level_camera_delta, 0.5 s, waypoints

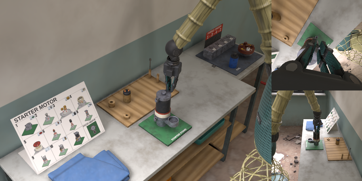R 182 1116 1444, 0 100 1, 90 0 -43, 14. Camera 1358, 0 62 78, 100 0 0

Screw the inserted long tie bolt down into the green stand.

R500500499500385500500
